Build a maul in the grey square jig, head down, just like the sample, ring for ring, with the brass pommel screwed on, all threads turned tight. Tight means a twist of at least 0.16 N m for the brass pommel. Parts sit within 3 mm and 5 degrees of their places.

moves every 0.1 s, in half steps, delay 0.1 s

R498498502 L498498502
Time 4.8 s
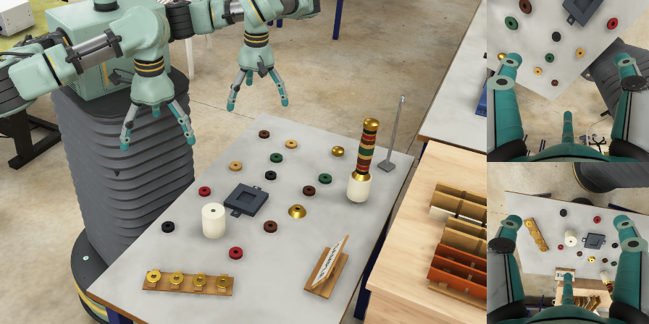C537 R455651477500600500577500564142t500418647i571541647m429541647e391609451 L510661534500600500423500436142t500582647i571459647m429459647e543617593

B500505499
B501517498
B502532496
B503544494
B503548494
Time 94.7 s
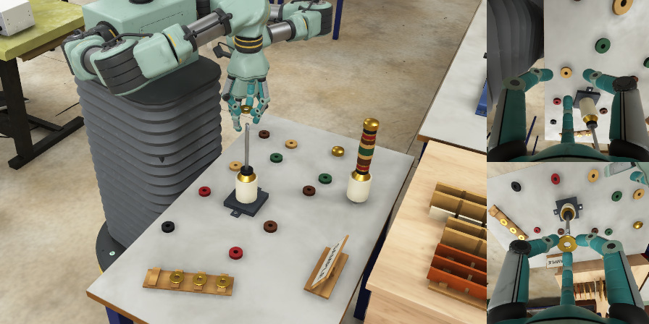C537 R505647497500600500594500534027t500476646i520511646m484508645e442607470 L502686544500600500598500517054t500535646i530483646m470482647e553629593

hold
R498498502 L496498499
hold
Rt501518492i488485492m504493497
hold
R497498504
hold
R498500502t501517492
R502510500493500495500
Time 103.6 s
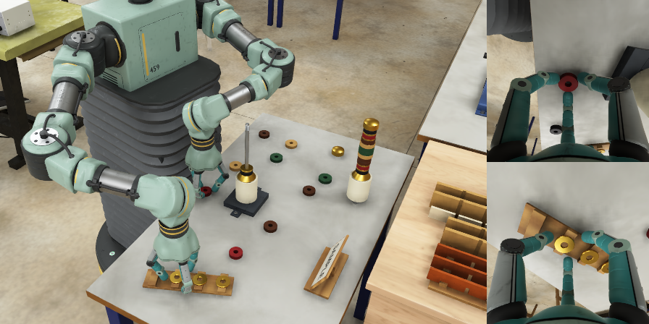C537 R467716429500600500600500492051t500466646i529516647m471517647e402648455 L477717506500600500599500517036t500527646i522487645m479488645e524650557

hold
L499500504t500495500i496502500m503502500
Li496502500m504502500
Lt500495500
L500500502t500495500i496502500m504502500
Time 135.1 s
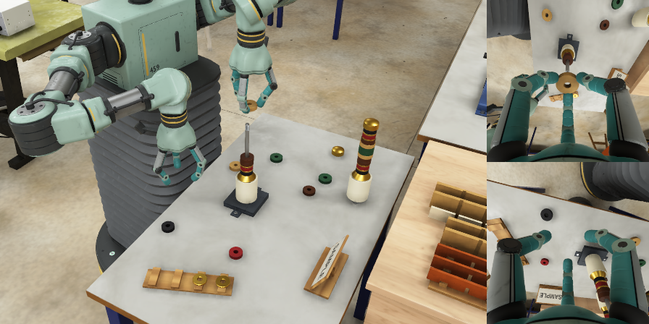C537 R463686484500600500572500569059t500462646i533519646m467519646e401632454 L505644498500600500599500517033t500524646i521487646m479488646e522598565

L498498498t500491496i489506495m511506495
L500498500i488506495m511507495
hold
Lt500490496i487507494m512508494
Li486508494m513508494
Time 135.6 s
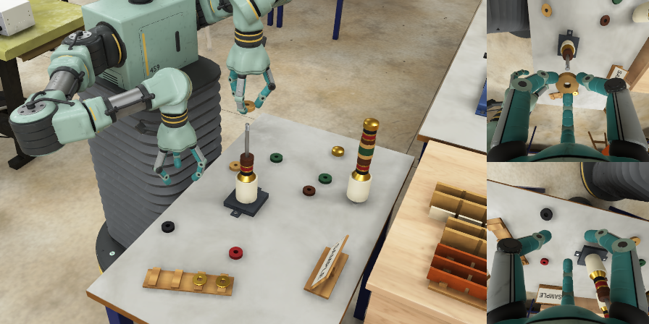C537 R464686484500600500572500569059t500462646i533519646m467519646e401632454 L505644496500600500599500517033t500523646i521487646m479488646e521598564

Lt500489496m514508494
hold
hold
L501498506m513508494
R501498504 L500498508
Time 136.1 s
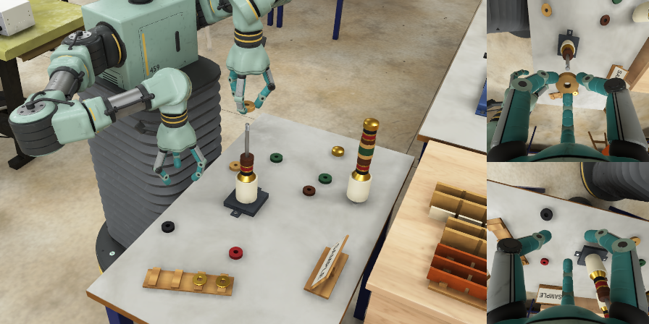C537 R463686484500600500572500569059t500462646i533519646m467519646e401632454 L505644496500600500599500517032t500523646i521488646m479488646e521598564

hold
Lt500490496i487507494m512508494
hold
Lm512508495
L499498504
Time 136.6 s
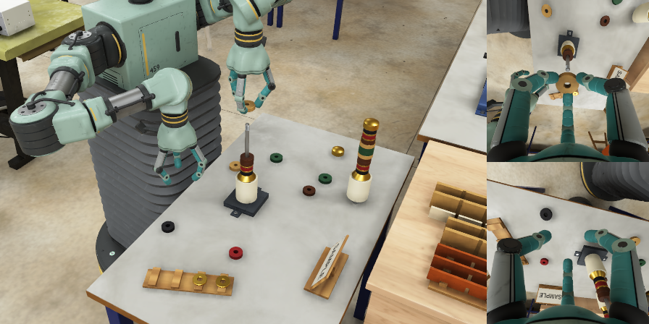C537 R464686485500600500572500569059t500462646i533519646m467519646e401632454 L505644497500600500599500517032t500523646i521488646m479488646e522598564

L499504504
L501518506
L503534507
L503546507
L501546504
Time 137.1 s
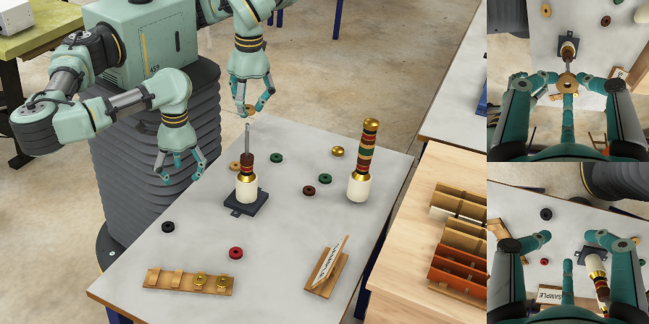C537 R464686485500600500572500569059t500462646i533519646m467519646e401632454 L505649497500600500599500517032t500523646i521488646m479488646e524601564

L499538504
L497528504
L497522504
L499522504
L499532504t500491497i488506495
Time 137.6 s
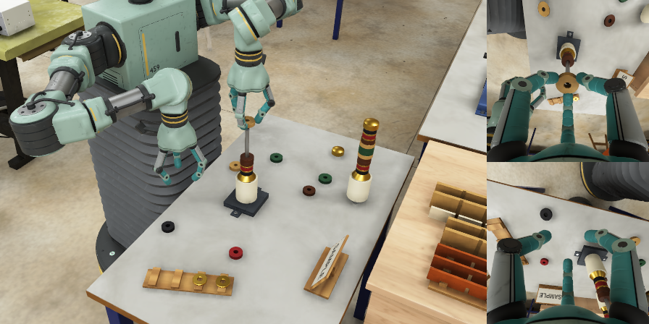C537 R464686485500600500572500569059t500462646i533519646m467519646e401632454 L505656497500600500599500517032t500523646i521488646m479488646e526605564

L501548504
L500572502
L500588502t500491496m511507495
L499586504
L499572504i489506496m510506496
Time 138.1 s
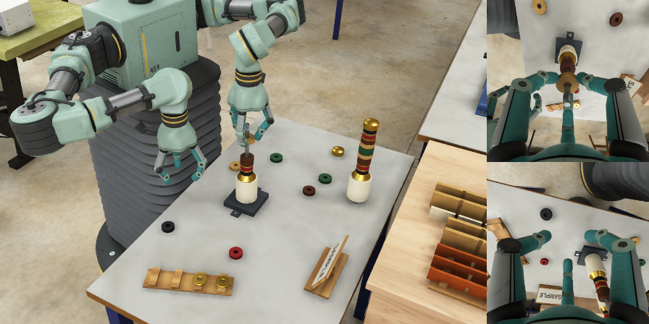C537 R464686484500600500572500569059t500462646i533519646m467519646e401632454 L505671497500600500599500517033t500523646i521487646m479488646e530615563

L499548504i489506495m511506495
L499530504t500490496i488507494m512507494
L499512504i487507494
L499504504m513508494
Lt500489496i486507494
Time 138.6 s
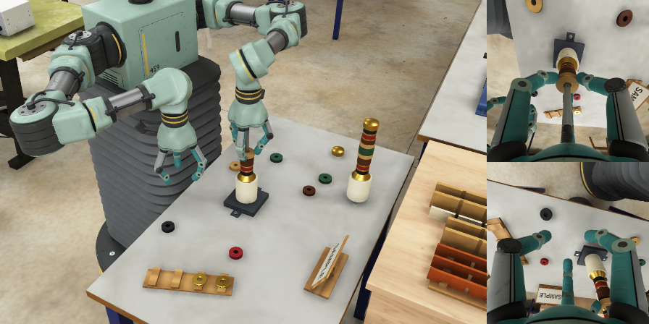C537 R464686485500600500572500569059t500462646i533519646m467519646e401632454 L505679497500600500599500517032t500523646i521488646m479488646e531620563

Lm514508494
hold
Lt500493498i491505497m508505497
Lt500499500i498501500m501501500
R502496509500502500500 L499490504t500501500i501499500m499500500
R508494520500500500500 L499476504t500502500i502499500m498499500
R519494538500498500500 L504464503t500504499i503498499m497498499
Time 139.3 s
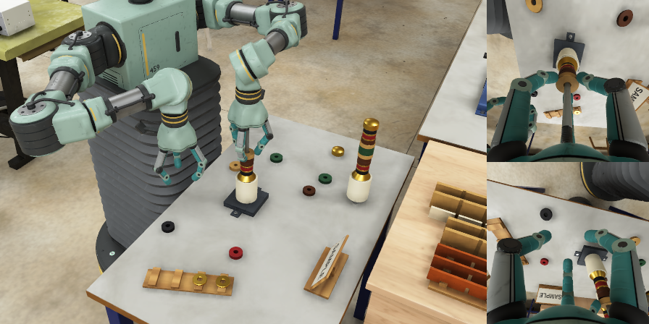C537 R464686485500600500572500569059t500462646i533519646m467519646e402632454 L505678497500600500599500517036t500525647i523487646m477487646e531619563

R534498564500496500500 L516462503t500507500i505497500m495497500
R548504587500496500500 L537472507t500512500i509495500m491495500
R563512602500496500500 L566490515
R572518608500496500500 L591510524
R579522607500496500500 L605528535m497498500
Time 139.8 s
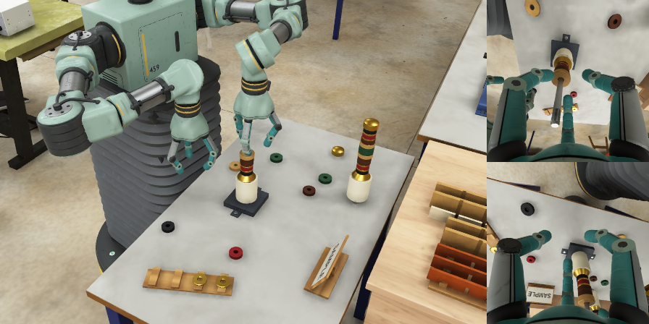C537 R473687500500600500571500571059t500462646i533519646m467519646e422635457 L512673498500600500599500517056t500537647i531482646m469482646e534617567

R583524604500496500500 L610540544
R586526601500496500500 L608548554
R589528595500496498500 L604552563
R594530592500496498500 L598556570
R597532588500496498500 L595556576
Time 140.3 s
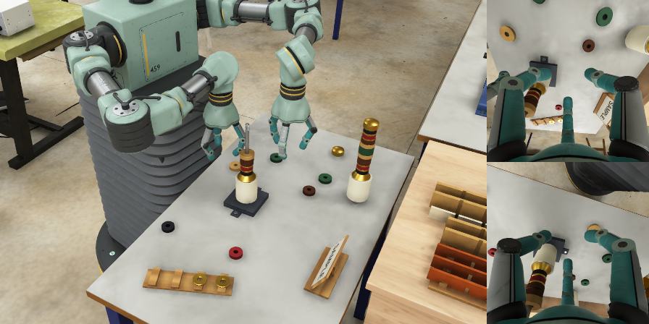C537 R492693521500600500569500573059t500462646i533519646m467519646e450640469 L535683508499600500599501517060t500538647i532481646m467481646e545623580

R600534583500496500500 L590556579e546546574
R601538577500496498500 L588556583
R602542571500496498500 L583556588
R599546564500496498500 L581552587
R593550555500496498500 L578550583
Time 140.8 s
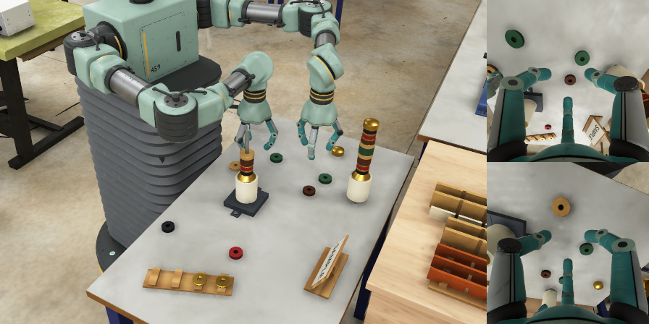C537 R514702538499600500566500575059t500462646i533519646m467519646e469645487 L555695525499600500599501517060t500538647i532481646m467481646e555631597

R577554542500496498500 L571544573
R552552525 L558534556
R526542511500498498500 L539520538
R506524501 L521508518
R498508500
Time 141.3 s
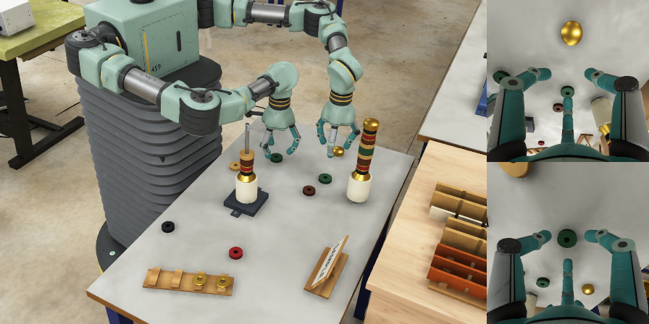C537 R528713545499600500565500576059t500462646i533519646m467519646e476651498 L569704538499600500599501517060t500538647i532481646m467481646e558635608

hold
hold
hold
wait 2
R496498497 L494496497
hold
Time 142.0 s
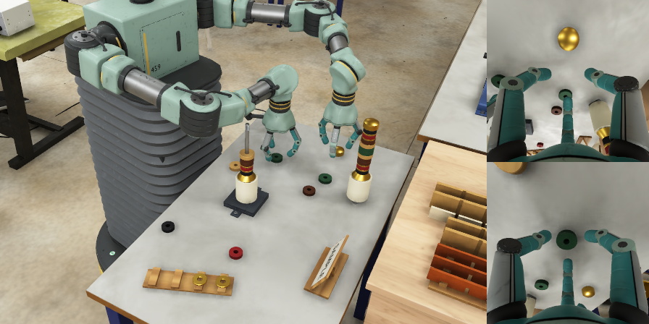C537 R527714545500600500565500576059t500462646i533519646m467519646e475651497 L569704539500600500599500517060t500538647i532481646m467481646e558635608

L494496497
R496496499
hold
hold
R496502499t500505500i496498500m504498500
R496510499
